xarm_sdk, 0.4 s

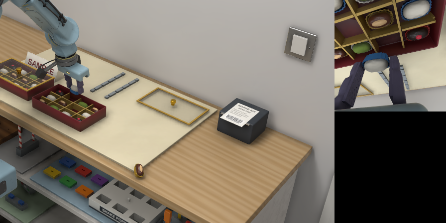R 458 -64 964, 15 -1 -99, 7 100 0, 41. Camera -643 -1139 1850, 71 45 -54, 58 -81 8
arm.set_servo_cartesian([458.4, -64.0, 963.6, -179.9, 8.9, 176.1])
arm.set_gripper_position(480)

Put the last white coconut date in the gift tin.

arm.set_servo_cartesian([457.6, -46.6, 955.5, -179.9, 10.6, 179.7])
arm.set_gripper_position(478)
